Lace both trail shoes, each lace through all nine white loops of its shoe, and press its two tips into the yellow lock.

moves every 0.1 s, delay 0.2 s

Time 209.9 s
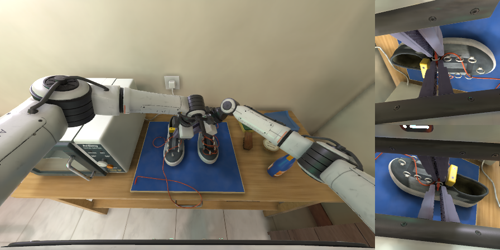C549 R494631348428570501485483597013e587577287 L487629347470591528511532406004e441542303 E500549

R500500500500500500487
hold
hold
hold
hold
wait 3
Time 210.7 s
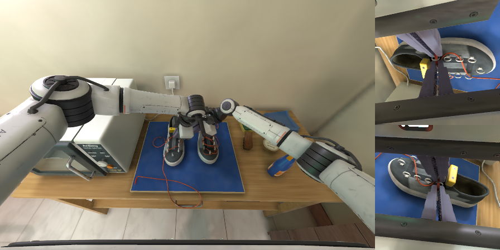C549 R494631348428570501485483597005e586577287 L487629347470591528511532406004e441542303 E500549

L500500500500500500510
L500500500500500500506
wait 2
L500500501
hold
L501496500
L501489498
R503500501500500498500 L499478498501500500508
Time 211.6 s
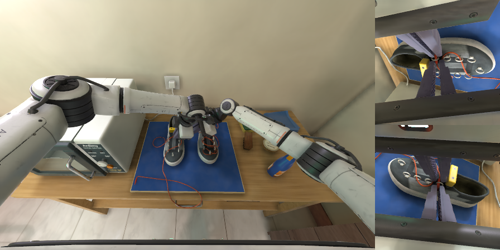C549 R494631348428570501485483597005e586577287 L487628347470591527511532406010e441542303 E500549

R509500502500500494500 L495470498
R514501503501500492500 L494466501500500498500
R516501504501500491500 L498468504499502494500
R515501504500500493500 L502473505498504489500
R511499503 L506478505498505484500
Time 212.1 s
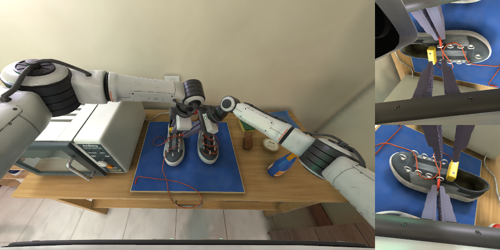C549 R499632350436577502483484597005e588573288 L486612347475592528511532406018e434533303 E500549

R508496502 L509479507499505481500
R506487501500500501500 L511479508499506480500
R505476501500501503500 L512479508499506480500
R506466501499502505500e515489499 L512478507498506480500
R507458502499502507500e516487499 L513477507498506480500
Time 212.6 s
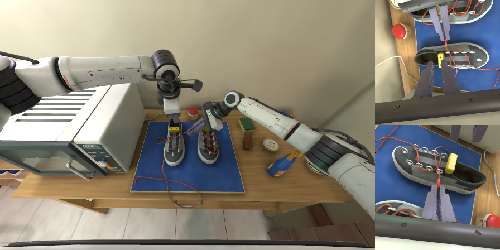C549 R504626351437577502484484597005e591571288 L491600351511596527511526404018e416532299 E500549

R509454503499502507500e515487499 L512477507499506480500
R509453504499502506500 L512477506499506480500
R509453504499502506500 L512475505499506480500
R509453504499502506500 L514472504499506481500
R510453504499502506500 L516468503499506481500
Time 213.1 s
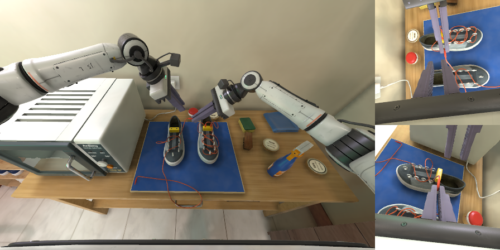C549 R509601352428570504490484598005e599564288 L497586354549585521508520402018e405537295 E500549

R510453505499502506500 L517467502499505481500
R510454505499502506500e507485501 L516469500499505483500
R508459504499502506500e506486501 L514474499499504486500
R507467503499501505500e504489501 L511479499499503489500
R504479502499501503500 L511488500500503493495
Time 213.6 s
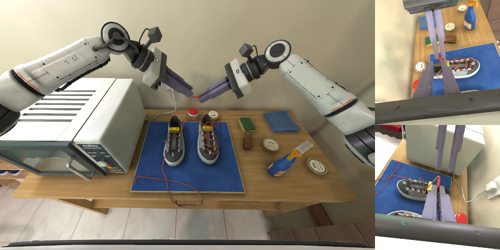C549 R514575355421561506496485599005e603556288 L506569355575564513504516401018e404543294 E500549

R501490501 L513499501500501497500
L513505501500500499500
L509504501
R500501500 L504502500500500500487
hold
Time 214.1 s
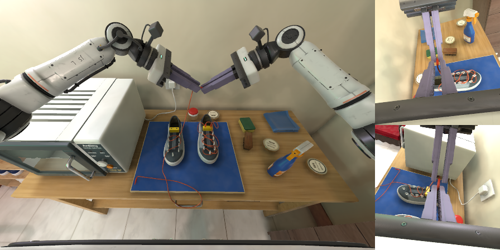C549 R515570355420559507497485599005e604554288 L512568355580559511502515401013e407545295 E500549

hold
hold
hold
hold
L500500501
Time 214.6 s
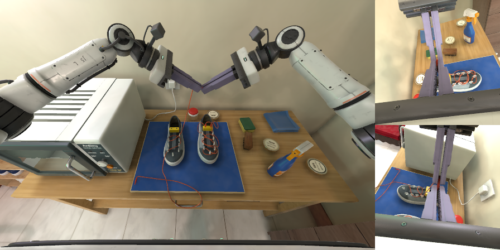C549 R515570355420559507497485599005e604554288 L512568355580559511502515401004e407545295 E500549

hold
hold
R500500500500500500510
R500500500500500500508
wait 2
R501500500
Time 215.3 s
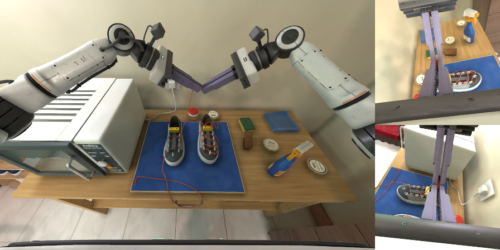C549 R515570355420559507498485599015e604554288 L512568355580559511502515401004e407545295 E500549

R509499500
R519498499500500500509 L500501500501501501500
R532498491 L498509503505509507500
R541501480 L496518508510517514500
R534513474500500496500 L496522510513521517500
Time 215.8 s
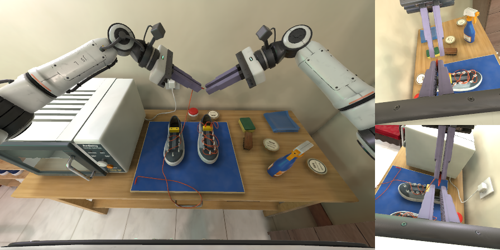C549 R524569354420559507498485599013e609554285 L512569356578562509496519402004e410544296 E500549

R518527472500501490500 L495522511514522518500
R497536476499502486500e511499489 L492522511514522519500
R482541482498502485500e498500502 L491522510514522519500
R475543485498502484500e489502511 L491521509514522518500
R473543485499502483500 L490521508514522518500
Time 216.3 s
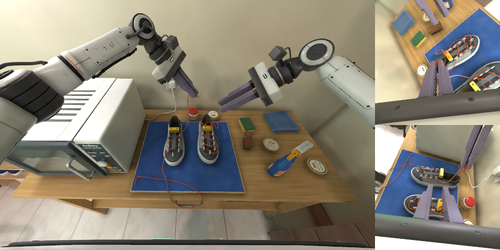C549 R529584341432573508498487599022e617555276 L508582361554584499448532421004e428537303 E500549

R474542485499502484500 L487522505514521518500
R474542484499503484500 L485523502514521518500
R474542484499503484500 L481526498513522518500
R476539485499502485500 L477528494513522518500
R485525491500501490500 L475528489513522517500
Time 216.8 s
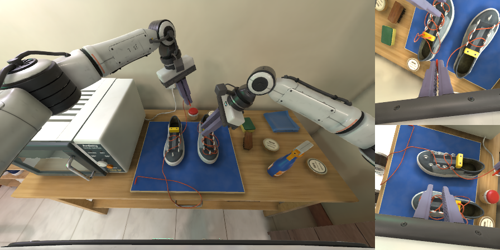C549 R514608332459591509499490599022e605559286 L500594363523597507412523459004e434534303 E500549

R495508497 L475527486512521517500
L480528486510517514500
L486530486507513510500
L492527489503507505500
L497521492
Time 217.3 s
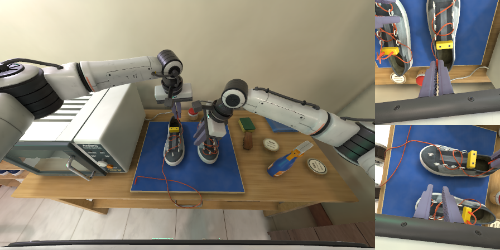C549 R510615330467594509499490599022e599560289 L489611356500597524400501496004e424537302 E500549

L500512495
hold
hold
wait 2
L501502501502500500500
L501505501504499500500
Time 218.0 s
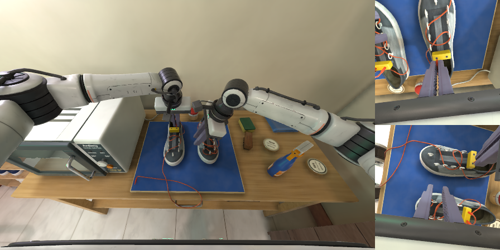C549 R511614330467594509499490599022e599560289 L488616354500597524400500497004e423539301 E500549

L501507500
L500507500
L500507500
L500508500
L500510499
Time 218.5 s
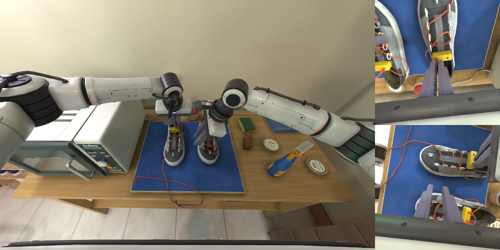C549 R511614330467594509499490599022e599560289 L488619354499596528400500497004e423541301 E500549

L500512499
hold
hold
L500505499
L500502499
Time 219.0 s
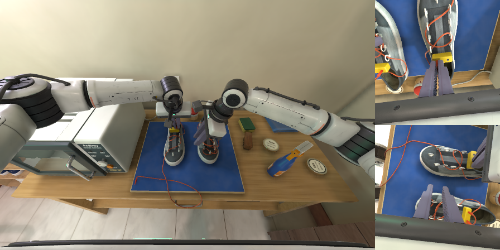C549 R511614330467594510499490599022e599560289 L488621355499596529400500496004e423542302 E500549

L500500499
L500498499
L500497499
hold
hold
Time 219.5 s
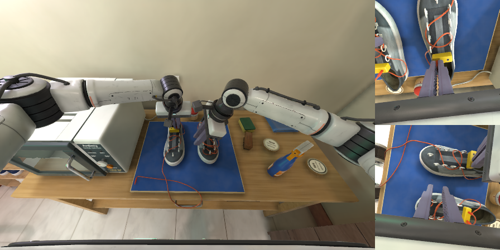C549 R511614330467594509499490599022e599560289 L488620354499596528400500497004e423541301 E500549

hold
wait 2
L501498500
L501497500
hold
hold
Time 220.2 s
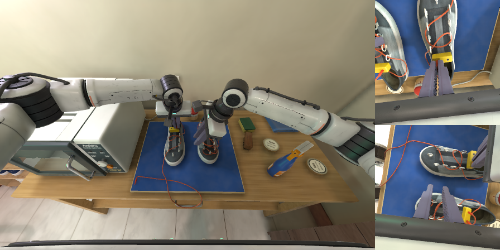C549 R511614330467594509499490599022e599560289 L488620354499596528400500497004e423541301 E500549

hold
L500501500
L500502500500500500511
L500502499
hold
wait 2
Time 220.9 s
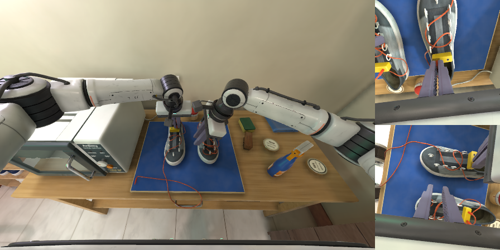C549 R510614330467594509499490599022e599560289 L489620354500596528400501497004e423541301 E500549

hold
hold
hold
R499502497499500499500 L500498497500500501506
R494510481499500497500 L500484483499500500500
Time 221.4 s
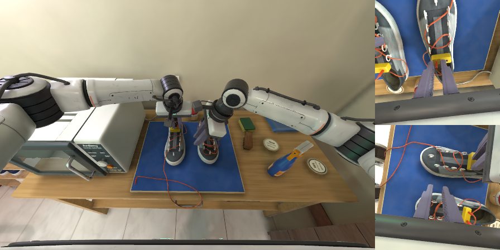C549 R511614330467594509499490599022e599560289 L489620354499596528400500497015e423541301 E500549

R489517467499500495500 L499472467499499500500
R492512475 L490482457499498500500
R498504492499500499500 L479500454498498500500
L468514459497498500500
L460521465
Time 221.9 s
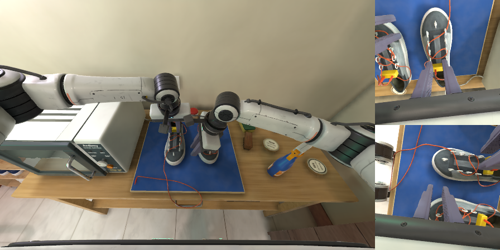C549 R507620320472596508499491600022e597563290 L484613336499596527400500495021e413537299 E500549

L457523467498498500500e460507478
L457523468498498500500e463504476
R500500500 L457523469498499500500e463506472
L457523468497499500500
L457522468498498501500
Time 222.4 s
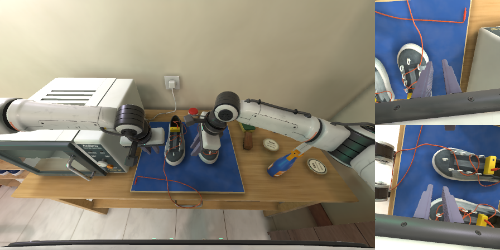C549 R507620320472596507499492600022e597563289 L463624320498597524400500492021e396539289 E500549

L461520471498498501500
L476513481
hold
hold
hold
